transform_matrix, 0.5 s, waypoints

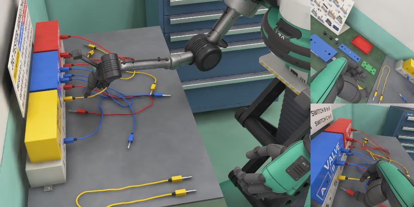R 566 -358 102, 44 -23 -87, -49 -87 -2, 14, tips 15 26 124, 16 67 126, 6 44 74, -10 40 66, -21 39 60. L 422 304 318, 14 -81 -57, -81 -42 40, 25, tips 15 -26 124, 21 -67 126, 4 -67 125, -12 -68 122, -27 -69 109. Base. Camera 804 769 939, -30 -72 -62, -91 41 -3
right matrix: 0.749 -0.493 0.442 0.566 -0.434 -0.870 -0.234 -0.358 0.500 -0.016 -0.866 0.102; gripper: 0.014; thumb: 0.015 0.026 0.124; index: 0.016 0.067 0.126; middle: 0.006 0.044 0.074; ring: -0.010 0.040 0.066; little: -0.021 0.039 0.060
left matrix: 0.563 -0.814 0.144 0.422 -0.403 -0.422 -0.812 0.304 0.722 0.399 -0.566 0.318; gripper: 0.025; thumb: 0.015 -0.026 0.124; index: 0.021 -0.067 0.126; middle: 0.004 -0.067 0.125; ring: -0.012 -0.068 0.122; little: -0.027 -0.069 0.109
base: 0.000 0.000 0.000

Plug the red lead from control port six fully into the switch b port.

right matrix: 0.678 -0.556 0.481 0.583 -0.476 -0.830 -0.290 -0.361 0.561 -0.032 -0.827 0.039; gripper: 0.015; thumb: 0.015 0.025 0.124; index: 0.016 0.068 0.126; ring: -0.010 0.040 0.065; little: -0.021 0.039 0.059
left matrix: 0.562 -0.814 0.143 0.422 -0.403 -0.421 -0.812 0.304 0.722 0.399 -0.565 0.318; gripper: 0.026; little: -0.027 -0.070 0.109
